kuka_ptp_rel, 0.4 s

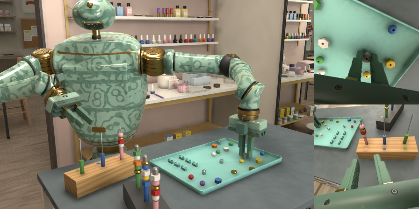R joints 82 31 -75 119 -144 53 15, 505 64 143, 39 78 -50, 89 -45 0, 29. L joints 78 87 -74 89 118 -97 -8, 428 572 22, -1 0 -100, 64 77 -1, 16. Torso joints 228. Base. Camera 1378 374 410, -97 -9 -23, -9 100 -1

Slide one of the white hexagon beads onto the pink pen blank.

R: PTP_REL {A1 -0.03, A2 0.08, A3 0.01, A4 0.01, A5 0.08, A6 -0.06, A7 -0.06}
L: PTP_REL {A1 3.92, A2 -2.47, A3 3.80, A4 5.75, A5 4.24, A6 -11.46, A7 9.53}
L: GRIP(0.0)
